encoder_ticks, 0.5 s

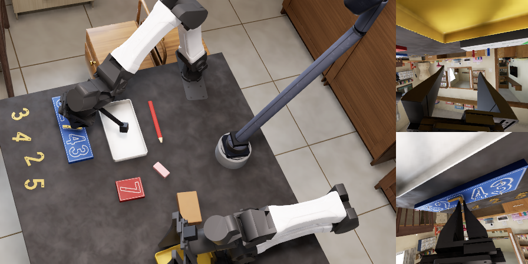R joints 30 17 111 22 114 35, 443 -133 28, 60 -12 -79, 20 98 0, 7. L joints -4 -72 165 24 81 -20, 277 302 86, 89 -10 -44, 23 94 25, 75. Camera 496 643 1339, -26 -46 -85, -96 21 18
2387,2239,3313,2299,3341,2447,7,2008,1225,3928,2318,2972,1817,75

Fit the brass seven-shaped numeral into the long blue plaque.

2387,2241,3318,2290,3341,2448,20,2008,1225,3928,2318,2972,1817,75
